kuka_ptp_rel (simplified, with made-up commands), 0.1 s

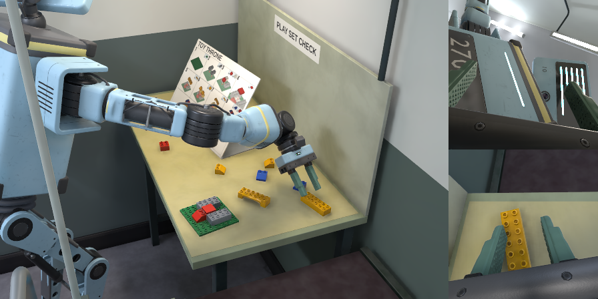R joints 97 63 -94 62 -134 84 112, 478 -719 68, -17 -71 -68, -98 22 1, 44. L joints -2 15 -2 133 135 -74 -135, 233 109 240, -4 -82 57, 63 42 65, 110. Torso joints 435. Base. Camera -590 -1353 987, 62 57 -54, 67 -74 0

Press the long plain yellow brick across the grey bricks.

R: PTP_REL {A1 -0.39, A2 -1.15, A3 0.04, A4 -2.43, A5 0.18, A6 -1.09, A7 -0.73}
